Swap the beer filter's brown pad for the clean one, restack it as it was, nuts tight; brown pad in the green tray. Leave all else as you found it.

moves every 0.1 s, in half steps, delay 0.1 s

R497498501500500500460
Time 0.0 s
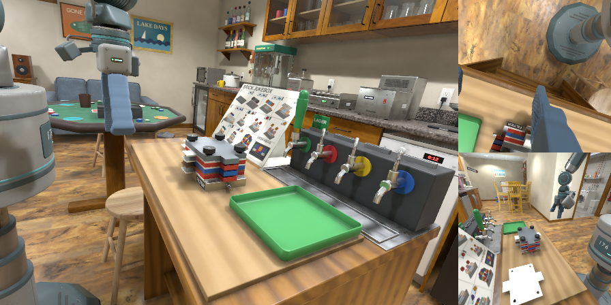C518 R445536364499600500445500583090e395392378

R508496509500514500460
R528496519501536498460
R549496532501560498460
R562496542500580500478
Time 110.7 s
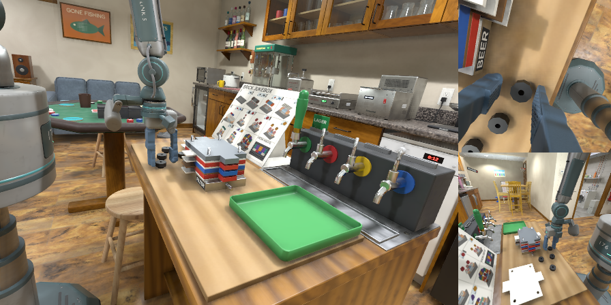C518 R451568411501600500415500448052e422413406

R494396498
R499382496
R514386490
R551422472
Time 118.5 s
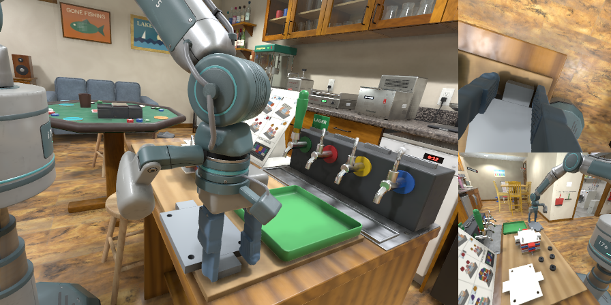C518 R502571317500600500414500450051e434448349

R497394503
R497378510
R496384526
R495420563
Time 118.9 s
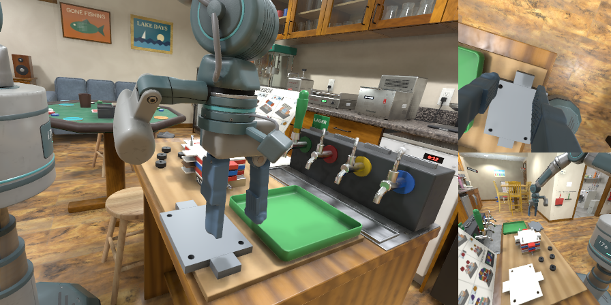C518 R502551318501600499414500450051e429434352

R495460603
R495486624
R496494627
R494498626502500501500
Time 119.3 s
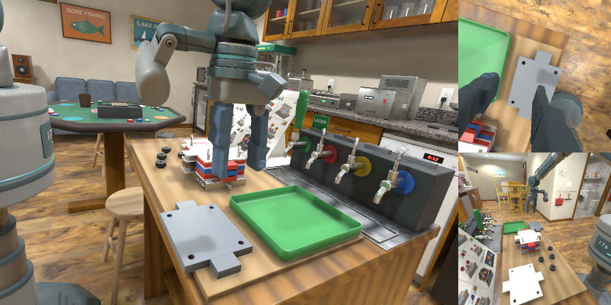C518 R502540336500600499414500450051e426423363

R493498625
R493496625
R494500626
R494516620
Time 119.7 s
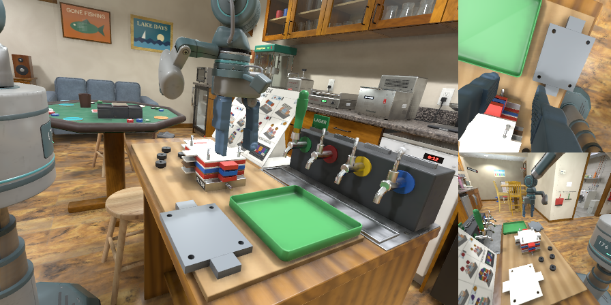C518 R501540367500600499414500450051e426417381

R495532605
R496544566502502501500
R498546527
R497530503503500499500
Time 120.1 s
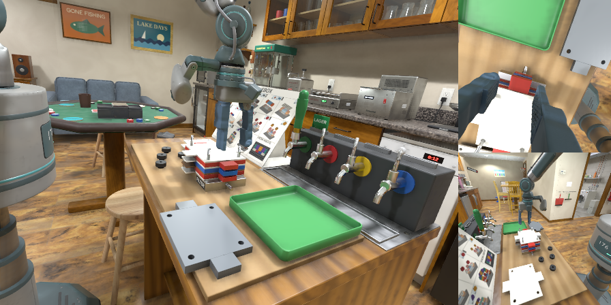C518 R500548385500600499413499451051e430421388

hold
hold
hold
R498514499
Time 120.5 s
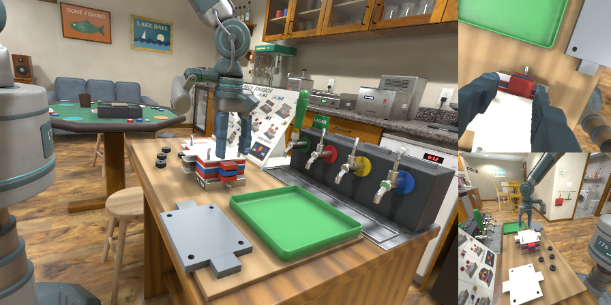C518 R500551385500600500413500450051e430421388

R498528499
R498536499
R497532501
R499522502
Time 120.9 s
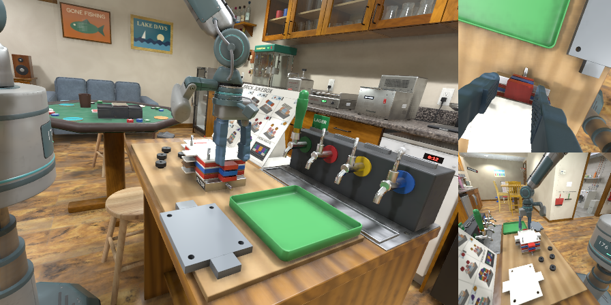C518 R500556385500600500413500450051e432424388

R503510505
hold
R499498502
hold
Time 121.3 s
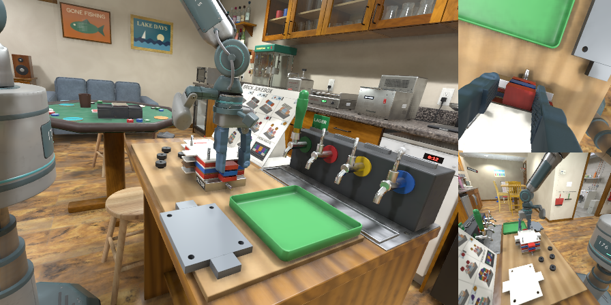C518 R501560386500600500413500450051e434427388

R498498499500500500460
R498496499500500500460
R496496501500500500460
R496496501500500500460
R497496501500500500490
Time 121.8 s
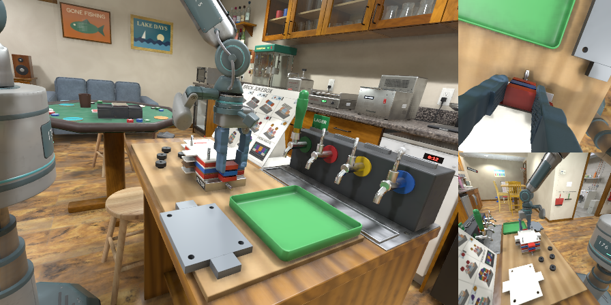C518 R501560386500600500413500450039e434427388

R498496499500500500490
R498496499500500500490
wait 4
R497484503
R497472503
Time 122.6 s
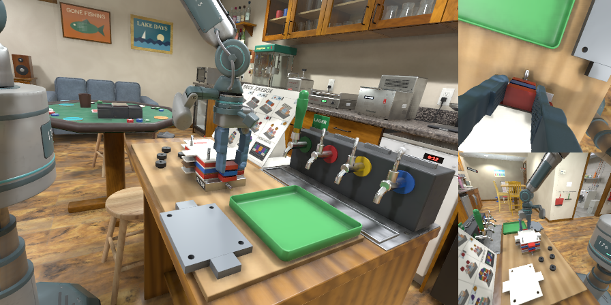C518 R501560385500600500413500450039e434427388

R497456503
R497446501
R497434501
R497428495
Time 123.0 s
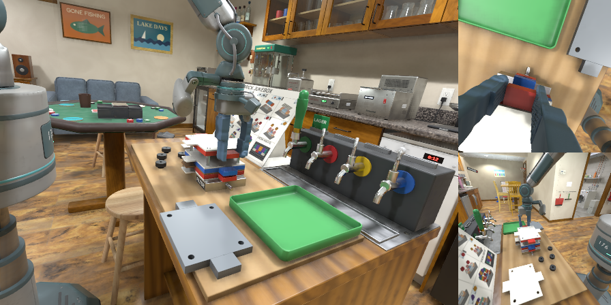C518 R501549386500600500413500450039e430421388

R497438463
R498456426
R500476399
R501490389
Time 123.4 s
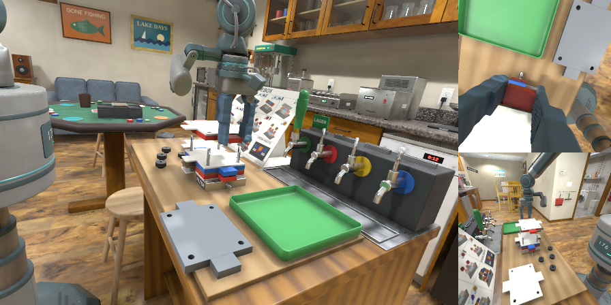C518 R501540375500600500413500450039e426417384

R500496385
R499496382
R499494382
R498496384
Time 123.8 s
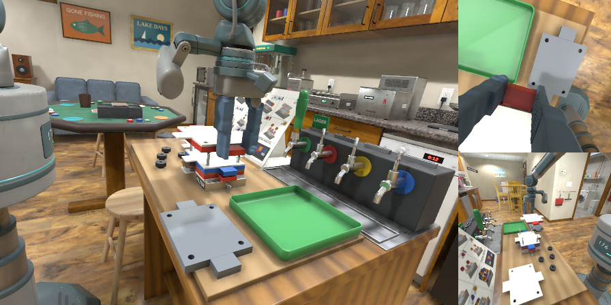C518 R502540350500600500413500450039e426419372

R498496384
R498500386
R498520399
R500544420
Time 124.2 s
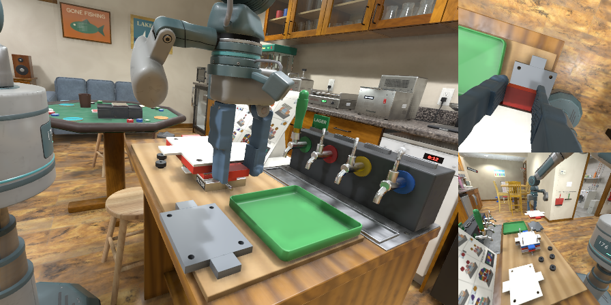C518 R502542323500600500413500450039e427428356

R499568456
R498582485
R497584501
R497572503
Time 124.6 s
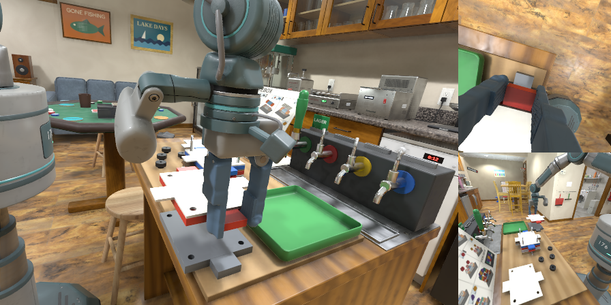C518 R503557316500600500413500450039e430437351

R497550503
R496528501
R497508501
hold
